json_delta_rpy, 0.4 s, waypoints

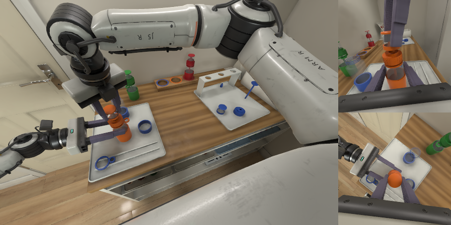R 462 75 1039, 23 14 -96, 50 -86 0, 41. L 468 73 950, 14 -95 -27, -99 -15 0, 56. Base. Head -20 49. Camera 143 -27 1342, 62 -23 -75, -34 -94 0

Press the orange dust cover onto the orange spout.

{"right": {"position": {"x": -1.8, "y": -0.5, "z": -10.3}, "rotation": {"roll": 2.4, "pitch": -3.6, "yaw": -0.1}, "grip": 0.24}, "left": {"position": {"x": 0.0, "y": -0.1, "z": -0.1}, "rotation": {"roll": 0.0, "pitch": 0.1, "yaw": 0.0}, "grip": 0.37}, "base": {"forward": 0.0, "left": 0.1, "turn_left": 0.0}}
